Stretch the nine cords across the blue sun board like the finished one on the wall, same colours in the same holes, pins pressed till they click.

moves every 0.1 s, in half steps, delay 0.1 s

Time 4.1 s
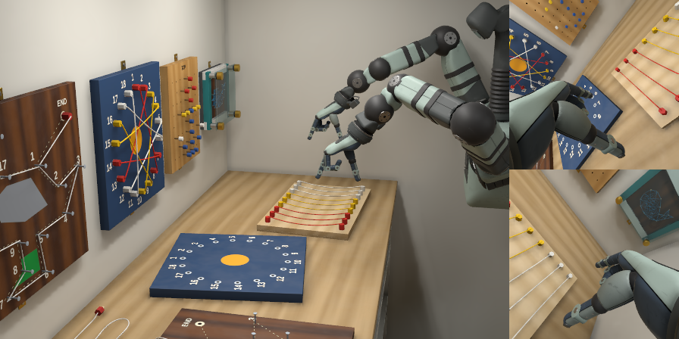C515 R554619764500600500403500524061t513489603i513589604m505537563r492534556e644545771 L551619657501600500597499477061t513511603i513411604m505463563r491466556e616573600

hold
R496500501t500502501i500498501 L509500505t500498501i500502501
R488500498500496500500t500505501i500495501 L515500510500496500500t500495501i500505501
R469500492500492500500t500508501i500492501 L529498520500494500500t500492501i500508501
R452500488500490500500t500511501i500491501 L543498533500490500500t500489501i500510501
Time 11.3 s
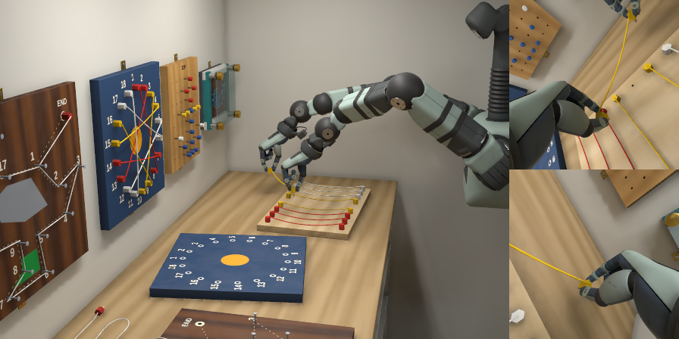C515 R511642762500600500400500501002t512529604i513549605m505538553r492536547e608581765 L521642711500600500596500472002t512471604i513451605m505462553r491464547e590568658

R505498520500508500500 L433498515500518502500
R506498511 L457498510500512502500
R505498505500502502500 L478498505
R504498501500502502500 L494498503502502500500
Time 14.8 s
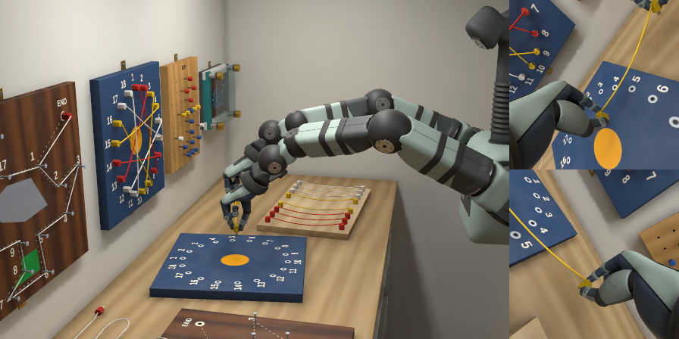C515 R484642677500600500400500495002t512529604i513549605m505538553r492536547e580580684 L486643625500600501595500470002t512471604i513451605m505462553r491464547e569574580

B509556511
B507549511
B506540509
B504528506
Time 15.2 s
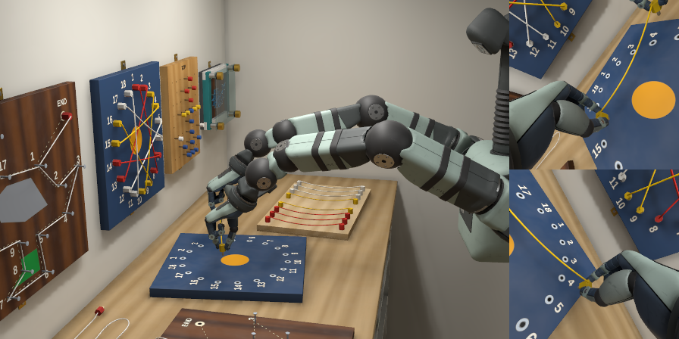C515 R477642652500600500400500493002t512529604i513549605m505538553r492536547e573580666 L480642601500600501596500473002t512471604i513451605m505462553r491464547e565574561

B502514503
hold
hold
hold
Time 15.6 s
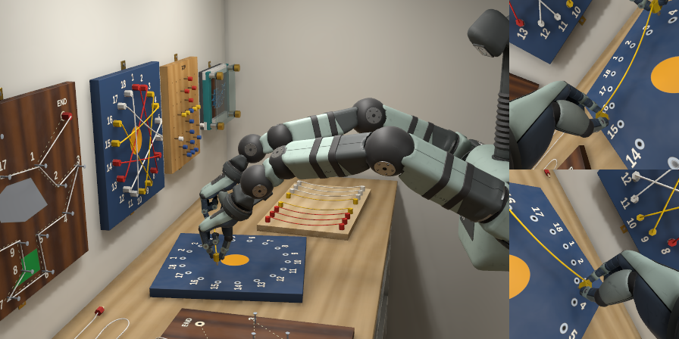C515 R475642643500600500400500491002t512529604i513549605m505538553r492536547e571580658 L479642592500600501597500474002t512471604i513451605m505462553r491464547e564574553

hold
L501500492500500500500
hold
hold
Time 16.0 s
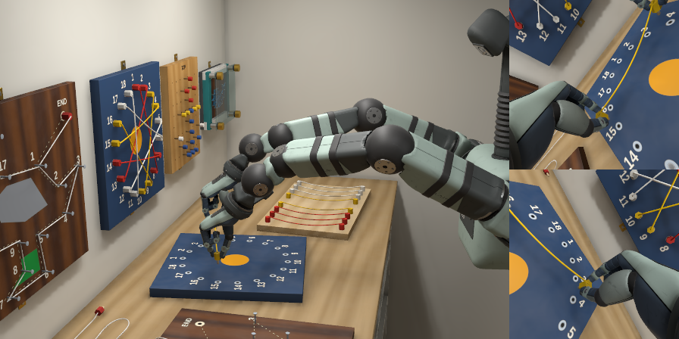C515 R475642643500600500400500491002t512529604i513549605m505538553r492536547e571580657 L479642591500600501596500474002t512471604i513451605m505462553r491464547e564574552

hold
R505498505 L504498499
R504500512498500500500 L504500497502500502500
R505504520494500503500 L505502493506500503500
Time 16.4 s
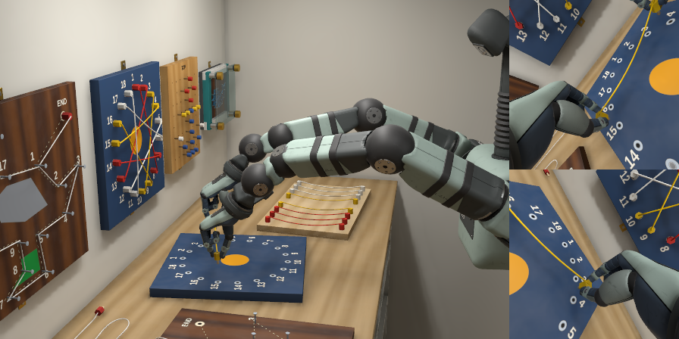C515 R475642644500600500400500491002t512529604i513549605m505538553r492536547e571580658 L479642592500600501596500474002t512471604i513451605m505462553r491464547e564574552

R506510528492502503500 L507508493509502505500
R506518528492502503500 L507516495508502503500
R505528520 L505526495506500503500
R503534510498500500500 L504530497
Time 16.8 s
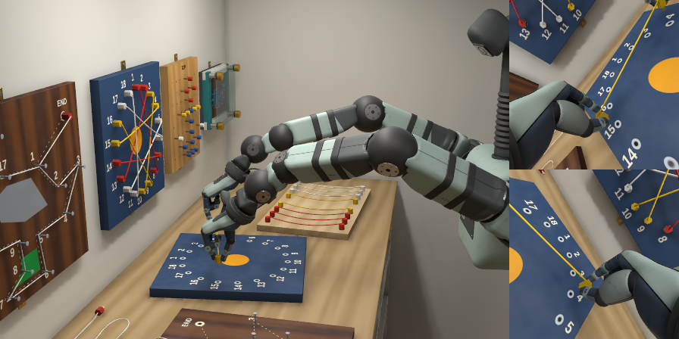C515 R475645649498600495400498492002t512529604i513549605m505538553r492536547e571580663 L480645591497600506596504473002t512471604i513451605m505462553r491464547e564575546

R503532504 L502530498
R504524501 L502522500
R504514501 L502514500
R502506502 L504504499
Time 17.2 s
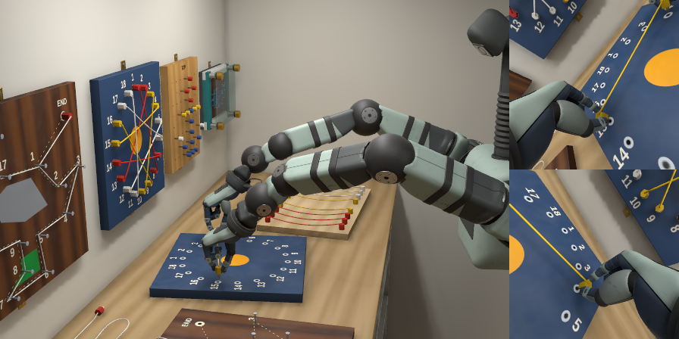C515 R475651650498600495400498492002t512529604i513549605m505538553r492536547e570582664 L480651590497600507596505473002t512471604i513451605m505462553r491464547e562577546

hold
hold
R504498499
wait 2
Ri503485495
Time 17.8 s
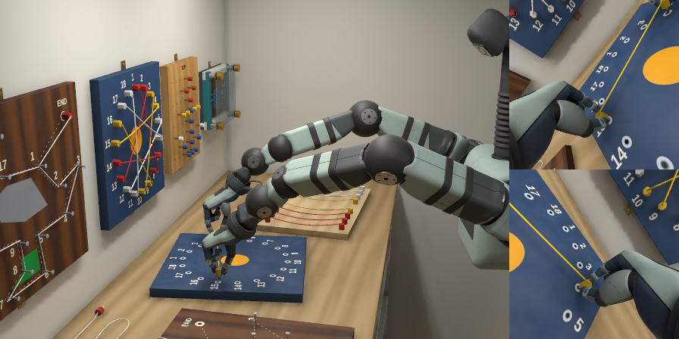C515 R475652650498600495400498492002t512529604i513549605m505538553r492536547e570583664 L480651590497600507596505473002t512471604i513451605m505462553r491464547e562577546

R502498500 L502500498t502485495i503514495
R502500500t502515495i503485494
R500504500 L499502496
R498506502i501485494 L497506496i501515494
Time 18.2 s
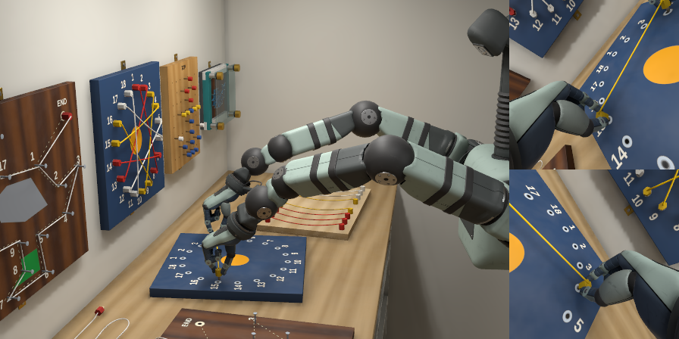C515 R475652649498600495400498493002t512529604i515549606m505538552r492536547e570583664 L480651590497600507596505473002t512471604i516451606m505462553r491464547e562578546

R499506504 L497508496
R500506502 L500508500
R504508501 L502508500
R506508499 L502508500
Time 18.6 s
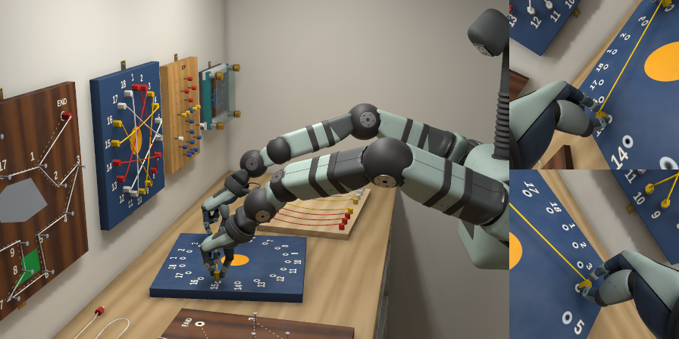C515 R475654650498600495400497492002t512529604i514549606m505538552r492536547e569584664 L479653590496600507596505473002t512471604i514451606m505462553r491464547e562579546

L502508500
hold
hold
hold
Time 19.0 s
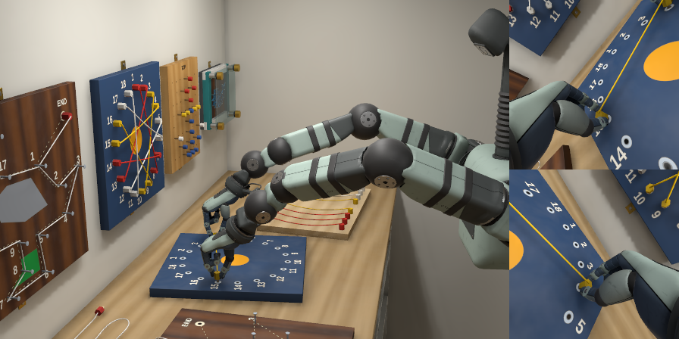C515 R475654650497600495400497493002t512529604i514549606m505538552r492536547e569585664 L479653590496600507596506473002t512471604i514451606m505462553r491464547e562579546

Rt504517494i502483493 Lt503484494i502517493
R504506499500502500500 L504506499500498498500t503483494
R504506499500510500500i502482493 L504508497500490498500
R504506499500518500500 L504508497500482500500
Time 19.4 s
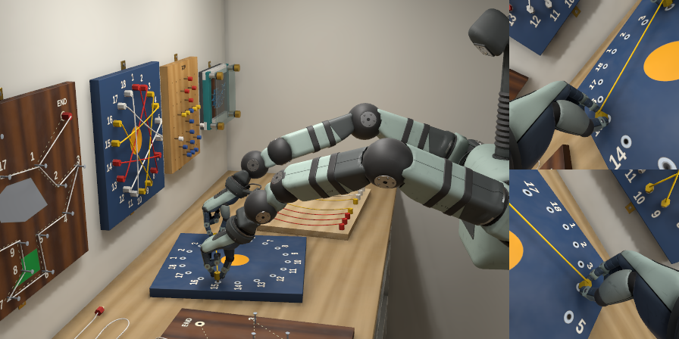C515 R475654650497600495400497496002t513529604i517549606m505538552r492536547e569584664 L479653590496600507597505476002t513471604i513451605m505462553r491464547e562579547

R504506499500524498500 L504508499498476500500
R504504499498528498500t504517494i497482492 L504508499498474498500
R504504499500520500500 L502508500500480498500
R504504499t507517494i497482491
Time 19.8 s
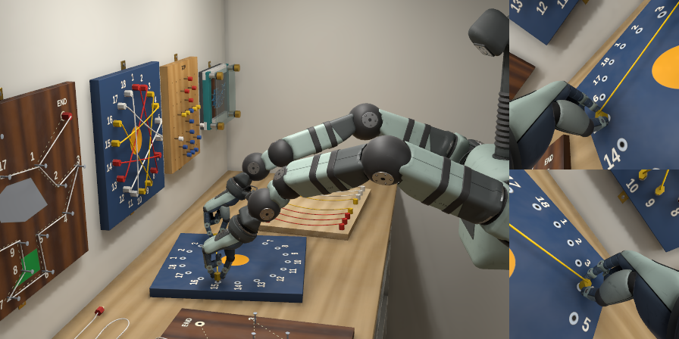C515 R475654650496600495401497512001t511530604i516549606m505538552r492536547e569584660 L479654590495600506600505492002t513471604i513451605m505462553r491464547e561579550

R502504502500494500500t508518493i501483492 L504506497500504500500
R502504502500484500500 L504506497500516500500
R502506502500472500500 L504506497500528500500
R502506500500464498500 L502508498500536500500
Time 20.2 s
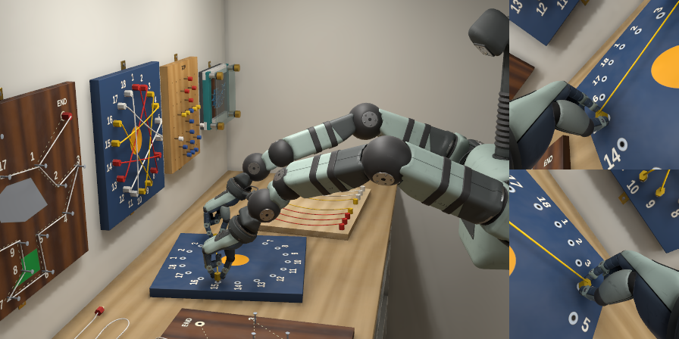C515 R475655650496600495400496502002t514529604i517549606m505538552r492536547e569584663 L479654590496600507598506482002t514471604i513451605m505462553r491464547e562579548

R502506500500462498500 L502508498500538500500
R502506500500464500500 L504508497500536498500t500484494
R504506499500468500500 L504508497498530498500
R504506499500478500500t503517494i500481492 L504508497498522500500
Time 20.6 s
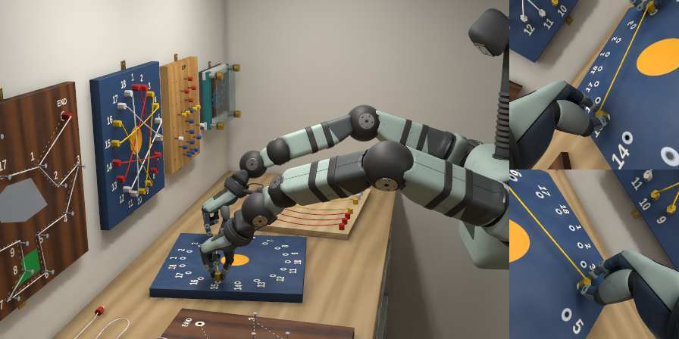C515 R475655650498600494403497477002t516530604i517549606m505538552r492536547e569587667 L479654590497600507591505458002t514471604i513451605m505462553r491464547e561580544

R504508499500494500500 L504508497500506500500
R504508499500510498500 L504508497500490498500
R504506499500524498500t500517493i503483493 L504510497500476498500
R504506499500530500500 L504510499500470498500
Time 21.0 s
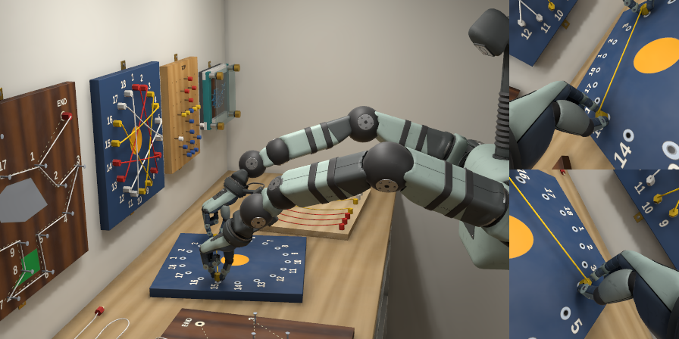C515 R475655650498600494402497481001t518529605i513549605m505538552r492536547e569586666 L479654589497600507592506462002t513470604i513451605m505462553r491464547e561580544

R504506499502524500500 L504508499500476498500
R502506500500512498500 L502510498500488498500
R502506500500504498500t499517494
hold
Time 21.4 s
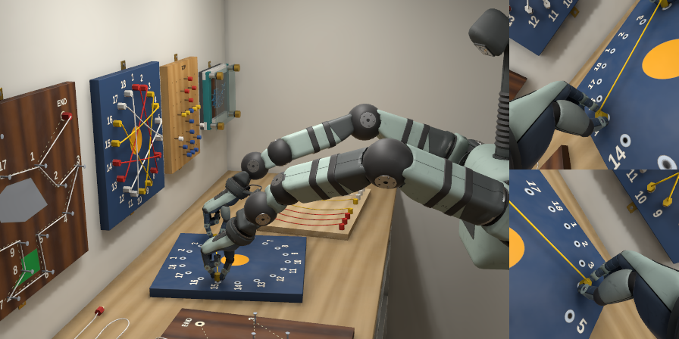C515 R475655650497600494400497492002t517529604i513549605m505538552r492536547e569585664 L479654590496600507596506473002t513470604i513451605m505462553r491464547e561579546

hold
Rt499509497i501491497 Lt500492498i501509497
Rt501500500i500499500 Lt499500500i500501500
Rt500499500i500501500 Lt500501500i500499500
L504506499
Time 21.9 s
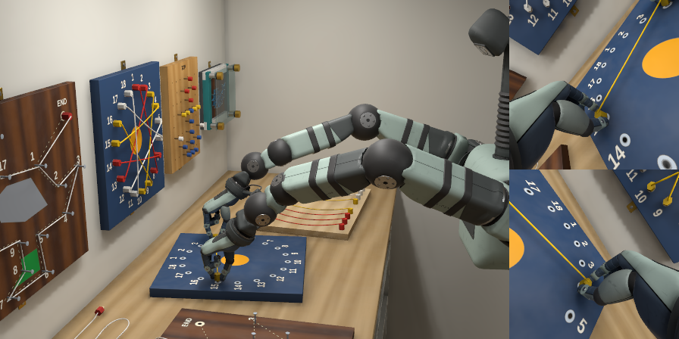C515 R475655650498600494400497492004t518528605i513550606m505538552r492536547e569585664 L479655589497600507596505473004t512472605i513449606m505462553r491464547e561580546

Rt500500499i500501500 Lt500501500i500500499
Rt500499500i500501500 Li500499500
Rt499496500i499505500 Lt500505500i499495500
Rt497495500m500500502r500499504 Lm500499503r500501504
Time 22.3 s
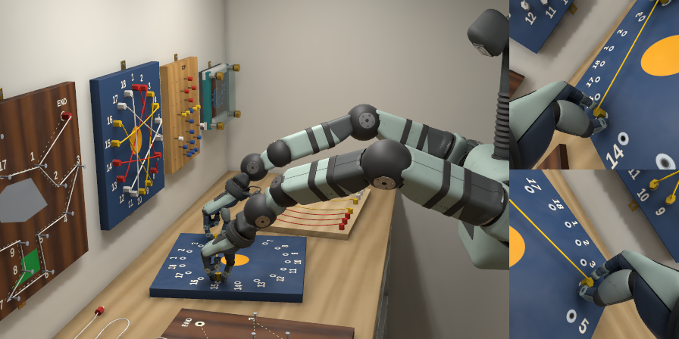C515 R475656650498600494400497492006t517526605i513552606m505538552r492536547e569585664 L479655589497600507596505473006t512473605i513447606m505462553r491464547e561580546

Rt497497500m500499506 Lm500501506r500501505
Rt497499500m500499504r500499505 L502498500i500499500m500501504r500500506
Rt498500500m500499506r500499505 Lm500501505r500501505
Rm500501503 Li500501500m500500504r500501504
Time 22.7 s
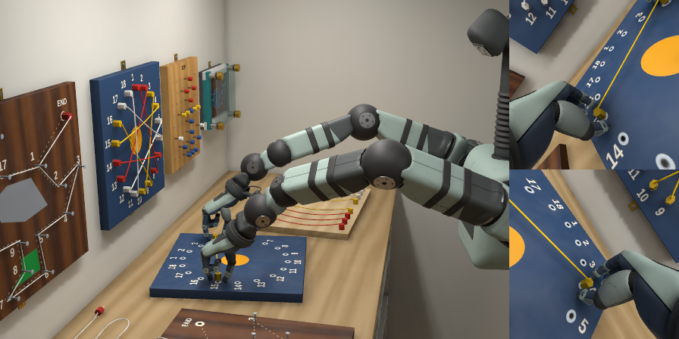C515 R475656650498600494400497492011t514523605i512556606m505537557r492534553e569585664 L479655589497600507596505473011t512477604i512443606m505463558r492465553e561580546

Rt499500500m500501503 L502496500m500500504
R504494499m500500502 L502494500
R504488499m500500502 L502486500
R504480499 L502478500498498500500m500500501
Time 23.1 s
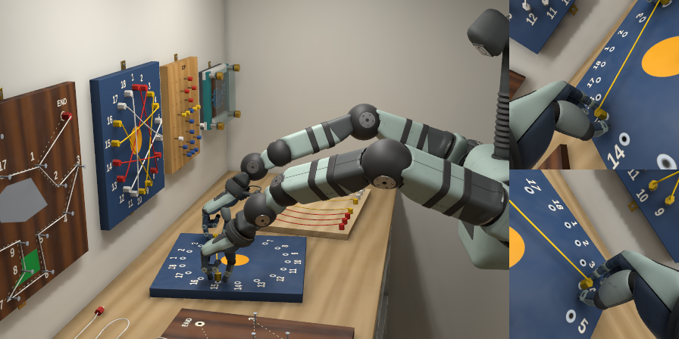C515 R475655650498600494400497492011t513523605i512556606m505537561r492534555e569584664 L479654589497600507596505473011t512477604i512444606m505463562r492466555e562579546

R504476499502500502500t500504500i501495500m500500502 L502474502496498501500t500497500i500505500
R504478497506500503500t500505500i501493500 L503478504494500503500t500495500i501507500
R502484498509500505500t500505500i501493500 L500484502492500503500i501507500
R502492498t500505500i501493500 L500490500492500501500t500495500i501507500
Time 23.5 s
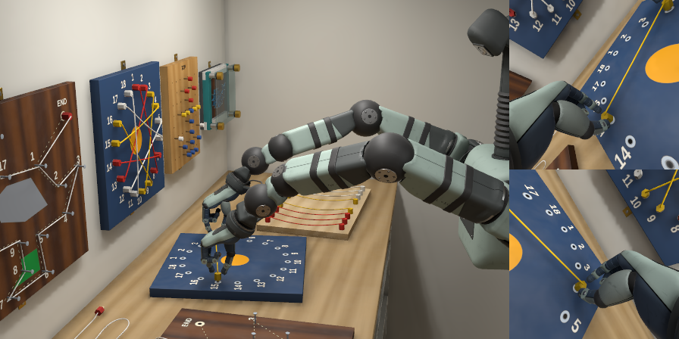C515 R475651650496600498400496492004t513527605i513550606m505537563r492534555e570582663 L479650590496600503596505473004t512473604i513450606m506463562r492466555e563576548

R502496498504502501500t500505500i501493500 Lt500496500i501507499
Rt500505500i501493499 Lt500496500i501507499
Rt499505500 Lt500495500
Rt499505500 Lt500495500
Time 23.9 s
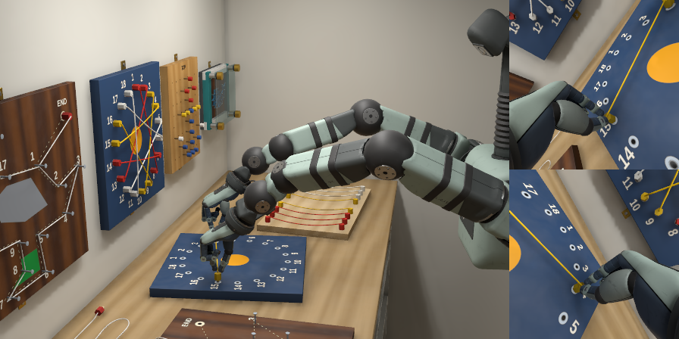C515 R475651649495600500400495493000t513532605i514543605m505537563r492534555e570581662 L479649590496600501596504473000t513469605i514457605m506463562r492466555e563576549

Rt500502499i500497499 L502498502t500495500
Rt500503499i500496499m500500498r500500499 Lt500498499i500503499
Rt500504499r500500498 Lt501497499i501504499m500500499r500500499
Rt500504499m500500497 L502500500t501496499m500500498r500500498
R502500502i501496499 L504502499500500502500m500500497
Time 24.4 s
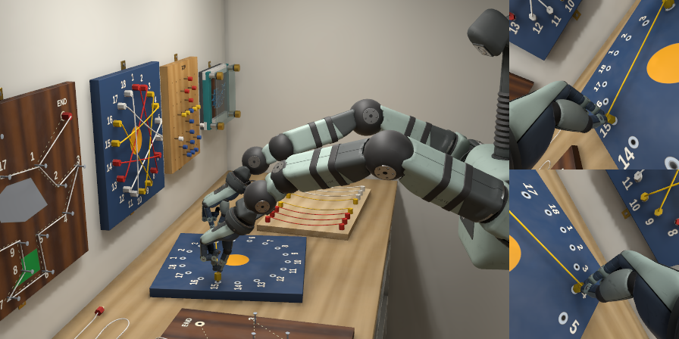C515 R475650649495600500400495493000t512533605i514543605m505537561r492534554e570581662 L479649590496600501596504473000t513467605i514457605m506463562r492466555e563576550

R502504502 L504504501t500496499r500500498
R502506502 L504504501
R502506500r500501499 L502506500
R502506500i500496499 L502508500i500505499
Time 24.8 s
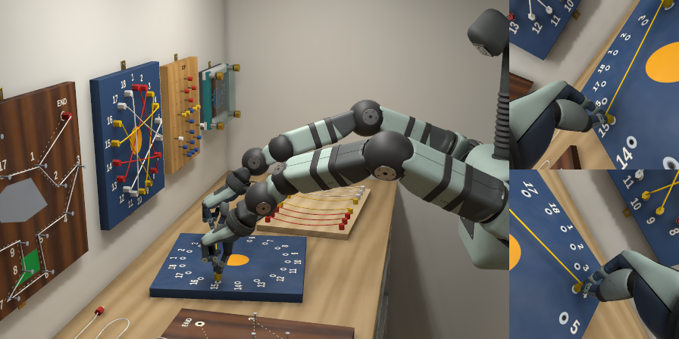C515 R475651650495600500400495493000t512533605i514542605m505537559r492534553e570582662 L479650590495600501596505473000t513467605i515458605m506463559r492466553e563576549

R504508499 L502508498
R502508502 L501508496
R503512504500498500500 L499512496
R503516504 L499516496
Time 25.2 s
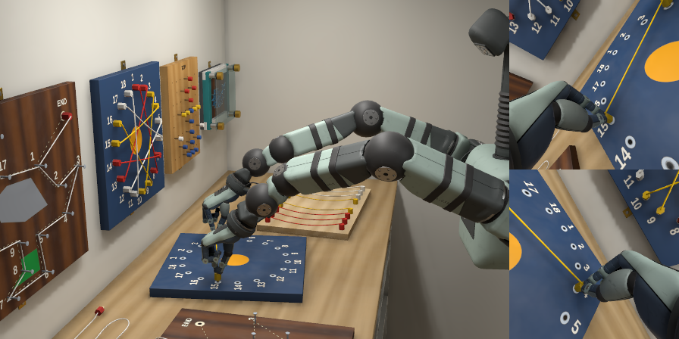C515 R475652650495600500400495493000t512534605i514542605m505537559r492535552e570582662 L479651590495600502596506473000t512466605i514458605m506463559r492466552e562577549

R502522502500494498500 L501522496500494498500
R500526502500486498500 L501526496500486498500
R500530502500476498500 L502530498498476498500e492518515
R502530502502468498500 L502532500497468496500
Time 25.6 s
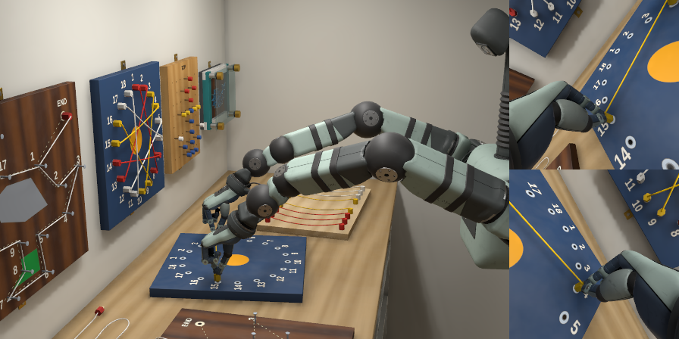C515 R475653650494600499401494485000t512534604i514542605m505537559r492535552e569585664 L479651589494600502598507479000t512465604i514458605m506463559r492466552e562578551

R500524502502464498500 L502532498499462496500
R500524502501462496500 L502524498499462496500
R502524502499466496500 L504524499497468496500
R502524502501476496500 L504524499497476496500
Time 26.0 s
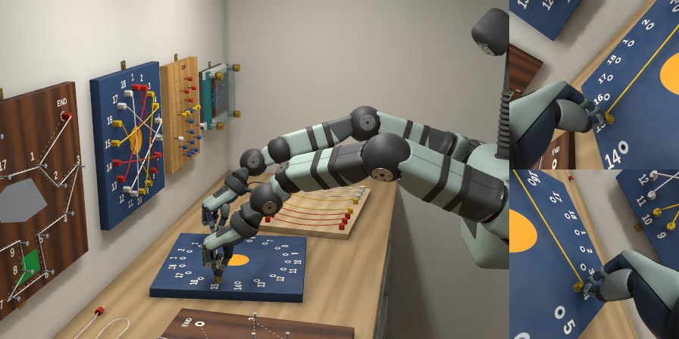C515 R474653650494600498408494461000t512533605i514542605m505537559r492535552e568589668 L479652590494600501600506505000t511466605i514459605m506463559r492466552e561580558

R502524500502486498500 L504524497499484496500
hold
hold
R502524500501498496500
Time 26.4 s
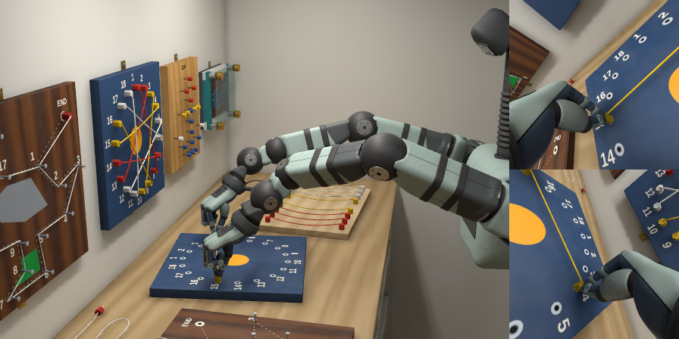C515 R474653650493600498412493453000t512533605i514542605m505537559r492535552e568591669 L479652590494600500599506514000t510467605i514460605m506463559r492466552e561580560

hold
hold
R502518500 L502520498
R504512499501500494500 L502514498
